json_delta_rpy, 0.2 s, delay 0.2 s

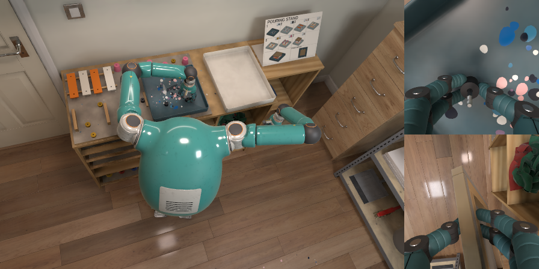R 302 -528 -14, 1 0 -100, 96 27 1, 9, tips 0 -13 144, 12 13 145, -12 12 146. L 445 -19 39, 0 0 -100, 28 96 0, 13, tips 0 16 145, 12 -15 147, -12 -14 146. Base. Camera -532 56 1476, 46 -10 -88, 2 -99 13

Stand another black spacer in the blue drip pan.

{"right": {"grip": 0.00}, "left": {"grip": 0.18, "thumb": {"thumb_x": 0.0, "thumb_y": 3.6, "thumb_z": 0.4}, "index": {"index_x": 0.0, "index_y": -3.4, "index_z": 0.2}, "middle": {"middle_x": 0.0, "middle_y": -3.4, "middle_z": 0.2}}}
